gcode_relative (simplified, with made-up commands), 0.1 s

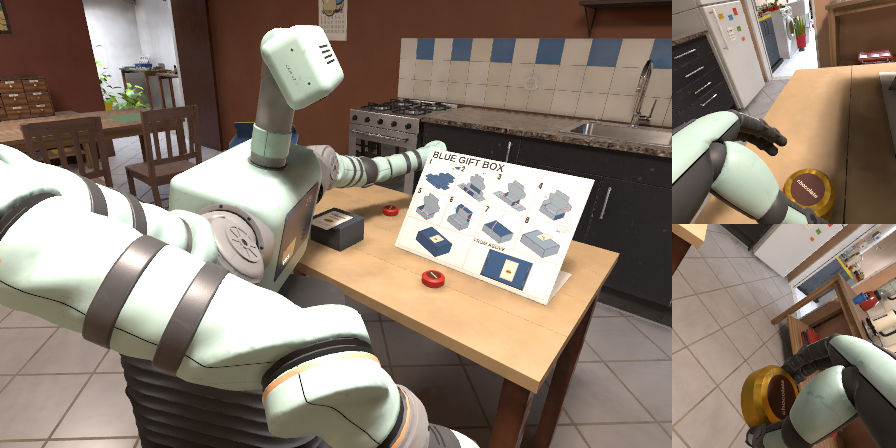R 395 -415 175, 7 -8 -99, 93 38 4, 49, tips 13 8 104, 18 70 105, 3 69 105. L 478 638 67, 13 -52 -84, -98 -19 -3, 75, tips 13 4 104, 18 -83 105, 3 -83 105. Base. Camera 356 -646 545, -22 89 -41, 97 24 1

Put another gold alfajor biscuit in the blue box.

T1 G91 G1 X0.0 Y0.0 Z0.0 A0.0 B0.0 C0.0 S34.4
T2 G91 G1 X4.4 Y-4.8 Z-9.9 A0.0 B0.0 C0.0 S65.4
T2 M100 (thumb) 0.0 -2.5 0.0
T2 M100 (index) 0.0 3.6 0.5
T2 M100 (middle) 0.5 2.1 0.0
